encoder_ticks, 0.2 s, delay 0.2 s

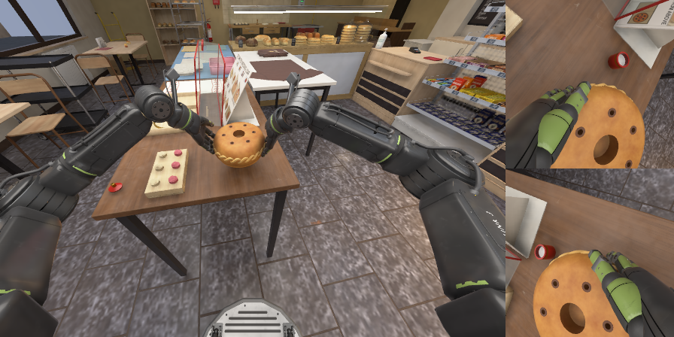R joints 84 29 -72 98 66 -66 158, 580 21 177, 33 89 -32, 44 -45 -78, 32, tips 56 104 74, 27 146 93, 4 157 97, -18 148 94, -40 122 87. L joints 73 41 -56 97 76 -70 132, 584 81 182, 23 -92 -32, -49 -39 78, 32, tips 56 -104 74, 26 -145 96, 4 -157 96, -17 -149 93, -40 -123 86. Torso joints 347. Base. Camera 107 1 479, 71 0 -70, 0 -100 0
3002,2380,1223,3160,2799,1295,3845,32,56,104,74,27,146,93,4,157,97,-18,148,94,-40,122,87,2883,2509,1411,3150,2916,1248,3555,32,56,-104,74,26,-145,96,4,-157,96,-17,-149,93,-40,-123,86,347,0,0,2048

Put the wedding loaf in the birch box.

3000,2377,1227,3161,2805,1318,3840,16,56,105,74,28,141,98,4,147,109,-18,140,102,-40,124,82,2877,2503,1419,3152,2930,1266,3548,16,55,-104,74,28,-143,94,5,-149,106,-18,-139,104,-40,-125,81,348,0,0,2048
